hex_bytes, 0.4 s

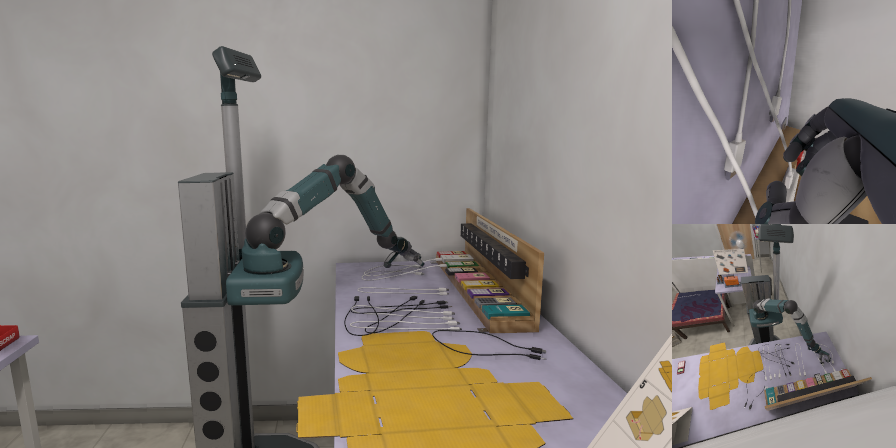R 338 536 1779, 81 58 0, 0 1 100, 14, tips 17 27 106, 17 67 107, 6 43 75. Base. Camera 580, -1 20 98, 100 3 0

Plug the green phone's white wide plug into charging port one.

9947BD8B47F18057F8DC7800800800800800800800800800800800800
